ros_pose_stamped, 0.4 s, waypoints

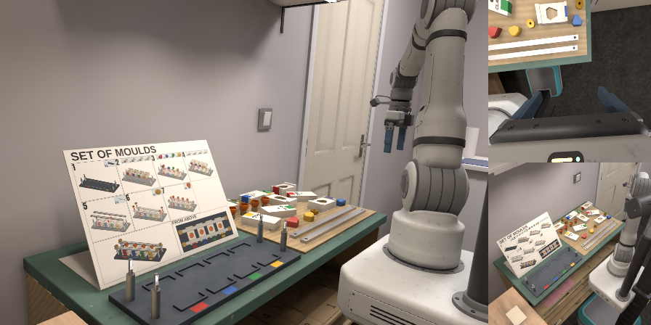R 277 -382 1143, 0 0 -100, 0 -100 0, 110. Base. Camera -123 848 1286, 64 -75 -18, -75 -66 6
pose: {position: {x: 0.2765, y: -0.3822, z: 1.1426}, orientation: {x: 1.000, y: 0.000, z: 0.000, w: 0.000}}
gripper: {position: 0.1100}
base: {forward: 0.0000, left: 0.0000, turn_left: 0.000}

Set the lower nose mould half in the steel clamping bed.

pose: {position: {x: 0.3306, y: -0.3706, z: 1.1077}, orientation: {x: 0.981, y: 0.196, z: -0.001, w: 0.000}}
gripper: {position: 0.0668}
base: {forward: -0.0001, left: 0.0000, turn_left: 0.000}
